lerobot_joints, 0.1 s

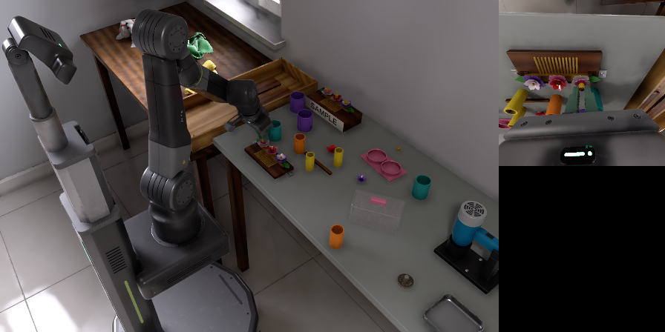R joints -24 18 118 -13 27 29, 445 76 64, 33 3 -94, -10 100 0, 10. Torso joints 352. Base. Camera -240 -916 1068, 39 62 -69, 82 -57 -5
{"j1.pos": -23.9, "j2.pos": 18.1, "j3.pos": 117.5, "j4.pos": -13.5, "j5.pos": 26.6, "j6.pos": 29.4, "grip.pos": 9, "t1.pos": 351.8, "forward.pos": 0.0, "left.pos": 0.0, "turn_left.pos": 0.0}

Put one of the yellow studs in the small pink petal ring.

{"j1.pos": -23.8, "j2.pos": 19.4, "j3.pos": 118.3, "j4.pos": -14.1, "j5.pos": 24.8, "j6.pos": 30.0, "grip.pos": 0, "t1.pos": 351.2, "forward.pos": -0.1, "left.pos": -0.2, "turn_left.pos": 0.0}
